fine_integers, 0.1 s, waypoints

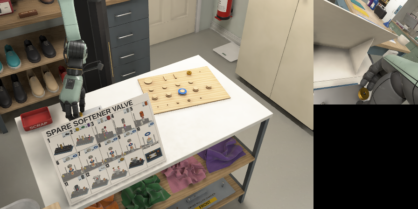R 665 272 154, 0 1 -100, 100 -3 0, 34, tips 19 29 148, 31 83 150, 8 83 150, -13 48 79. Base. Camera 1536 791 1042, -73 -16 -66, -20 98 -1
66477,27187,15437,-22501,-21792,-73,3437,1939,2941,14839,3084,8251,14992,779,8326,14990,-1330,4813,7921,0,0,0

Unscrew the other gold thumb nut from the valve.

66470,27154,15460,-24538,-19619,57,3488,2010,3008,14834,3083,8313,14994,775,8402,14908,-1334,4838,7876,2,-2,-4
